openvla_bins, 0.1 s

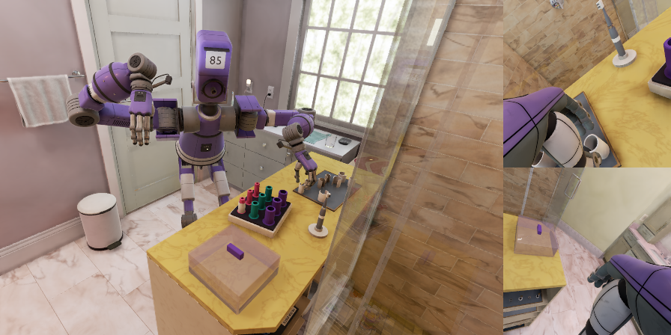R -341 -108 856, -9 88 47, 17 47 -86, 96, tips 15 -12 123, 21 106 124, 4 106 125, -13 107 122. L 222 65 1132, -9 88 47, -72 -38 58, 33, tips 15 -23 124, 24 -71 125, 6 -71 125, -10 -40 66. Base. Camera 621, 8 -88 -47

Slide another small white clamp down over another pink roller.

128 128 128 128 128 128 255 128 128 128 128 128 128 128 128 128 128 128 128 128 130 129 128 128 128 34 128 126 128 128 130 128 128 129 128 128 128 128 128 128 128
